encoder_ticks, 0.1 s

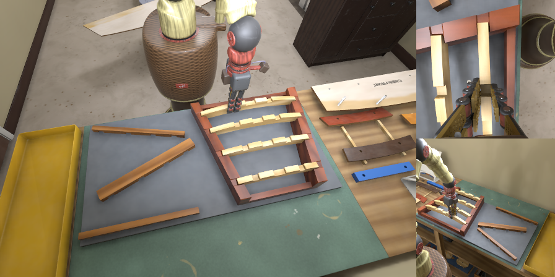R joints -26 5 34 104 0 36 105, 459 209 96, 0 0 -100, -98 -18 0, 17. Torso joints 246. Base. Camera 942 99 684, -51 2 -86, 4 100 1
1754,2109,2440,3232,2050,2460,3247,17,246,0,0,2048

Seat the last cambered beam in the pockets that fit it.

1754,2112,2443,3231,2053,2453,3245,8,246,0,0,2048
